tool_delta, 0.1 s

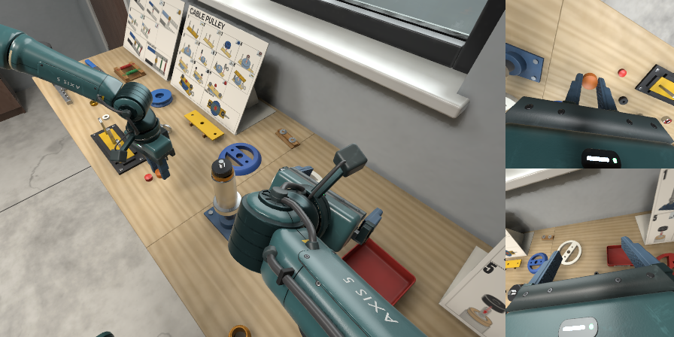R 121 361 266, 55 56 62, 74 2 -68, 110. L -249 548 484, -1 100 0, -79 -1 61, 26. Base. Camera 654, -2 75 66, 100 3 0

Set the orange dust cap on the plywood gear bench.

R500500500 L503517545500499500491
